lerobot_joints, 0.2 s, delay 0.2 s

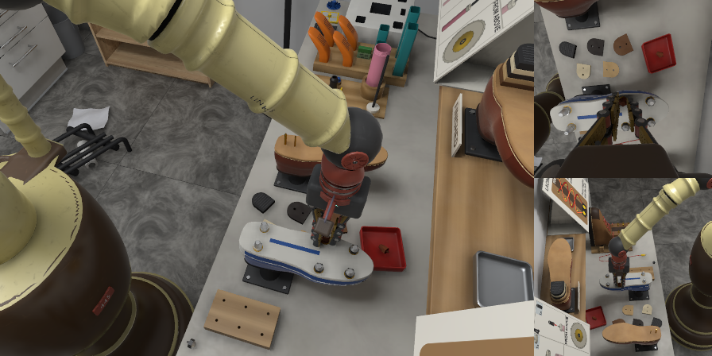R joints -24 22 30 81 0 47 -69, 602 251 189, 0 0 -100, 100 5 0, 15. Torso joints 259. Camera 634 -109 854, -23 54 -81, 92 39 -1
{"j1.pos": -23.7, "j2.pos": 22.1, "j3.pos": 30.1, "j4.pos": 80.7, "j5.pos": 0.0, "j6.pos": 46.6, "j7.pos": -69.2, "grip.pos": 11, "t1.pos": 258.7}

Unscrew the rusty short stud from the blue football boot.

{"j1.pos": -23.7, "j2.pos": 22.1, "j3.pos": 30.1, "j4.pos": 80.6, "j5.pos": 0.0, "j6.pos": 46.5, "j7.pos": -121.6, "grip.pos": 7, "t1.pos": 258.7}
